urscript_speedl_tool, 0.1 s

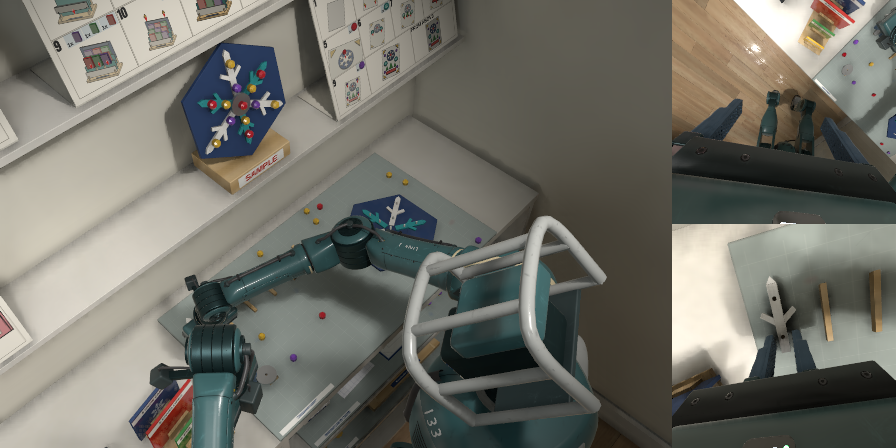R -288 1323 768, -19 97 17, 69 1 73, 24. L -155 966 423, 0 100 0, 27 0 96, 110. Base. Camera 1354, -1 77 64, 100 1 0

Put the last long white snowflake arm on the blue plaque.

speedl(in_tool([0.000, 0.000, 0.000, 0.00, 0.00, 0.00]), a=5) # right
rq_move(255) # right
speedl(in_tool([0.000, 0.000, 0.000, 0.00, 0.00, 0.00]), a=5) # left
rq_move(0) # left
set_base([0.000, 0.000, 0.00])
